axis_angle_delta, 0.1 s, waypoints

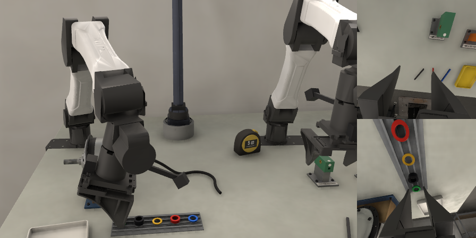R 454 -123 20, 5 -29 -95, 99 10 3, 32. L 397 296 111, -1 -3 -100, 2 100 -3, 75. Camera 1006 -24 438, -93 2 -36, 3 100 0

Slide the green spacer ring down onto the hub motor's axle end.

right position: -0.1 -0.1 -0.1; rotation: 0.59 -0.81 -0.02 0.3; gripper: 2.5
